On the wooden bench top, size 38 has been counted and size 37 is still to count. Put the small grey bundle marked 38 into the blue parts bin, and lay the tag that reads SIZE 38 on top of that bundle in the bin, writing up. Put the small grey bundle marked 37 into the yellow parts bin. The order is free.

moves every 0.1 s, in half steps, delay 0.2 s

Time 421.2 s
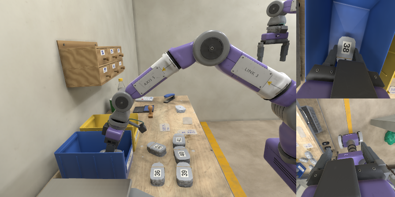C518 R649532464500600500600500491094e685485400 L458601386466594503509500600049e543509379

hold
L500504500
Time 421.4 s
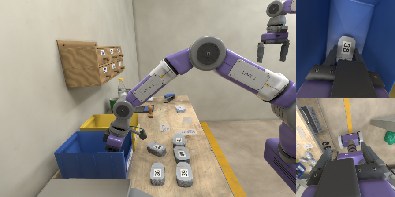C518 R649532464500600500600500491094e685485400 L458607386466594503509500600049e541512379

hold
hold
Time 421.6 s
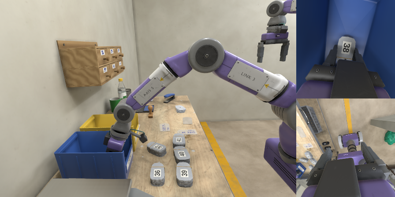C518 R649532464500600500600500491094e685485400 L458609386466594503509500600049e540513379

hold
hold
hold
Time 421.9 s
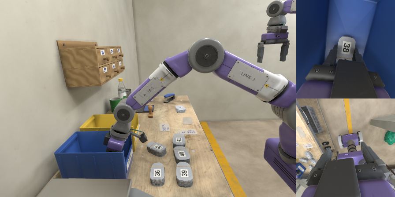C518 R649532464500600500600500491094e685485400 L458609386466594503509500600049e540513379

hold
hold
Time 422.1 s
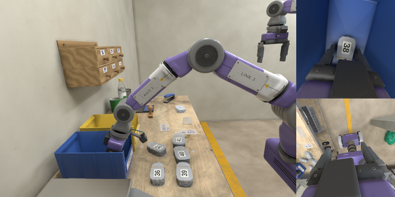C518 R649532464500600500600500491094e685485400 L458609386466594503509500600072e540513379

L503478501
L504452500
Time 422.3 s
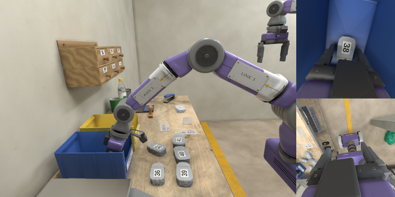C518 R649532464500600500600500491094e685485400 L458609386466594503509500600071e540513379

L513420499
L526400496
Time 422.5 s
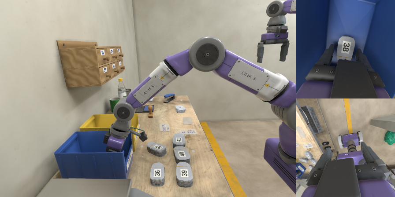C518 R649532464500600500600500491094e685485400 L458606386466594503509500600071e541512379

L548396497
L570406499
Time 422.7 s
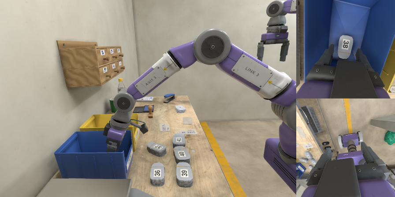C518 R649532464500600500600500491094e685485400 L460596386466594503509500600071e544507379

L594432505
L608460514
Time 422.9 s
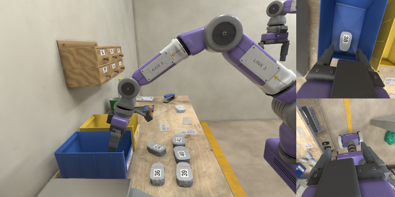C518 R649532464500600500600500491094e685485400 L466585386466594503509500600071e551499378

L617488530
L617510547
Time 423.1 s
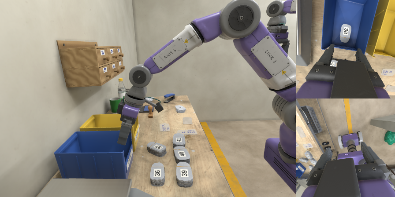C518 R649532464500600500600500491094e685485400 L476579386466594503509500600071e560491376

L609524565500498500500
L597530580
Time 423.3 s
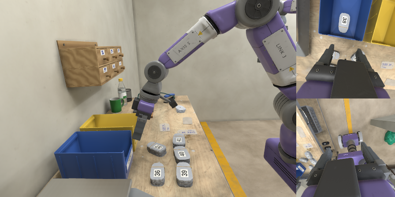C518 R649532464500600500600500491094e685485400 L489578390466594503509500600071e569485374

L587530593
L581528600
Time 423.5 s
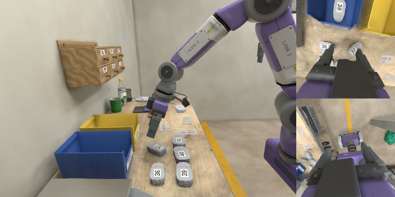C518 R649532464500600500600500491094e685485400 L500581397465594503508500600071e575482372

L576526604
L573524607501498497500
